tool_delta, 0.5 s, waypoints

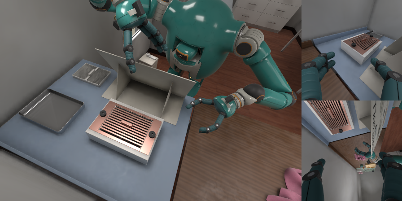R 19 252 361, 49 77 -40, 61 2 80, 126, tips 0 -75 146, 12 74 147, -12 74 147. L 226 455 277, -87 38 -30, -36 -8 93, 87, tips 0 56 146, 12 -49 147, -12 -49 147. Base. Camera 606, 8 79 61, 100 -10 0

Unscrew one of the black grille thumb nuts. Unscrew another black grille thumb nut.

R500500500500500500500 L508497546502485500473t500484500i500513500m500513500 B500500500
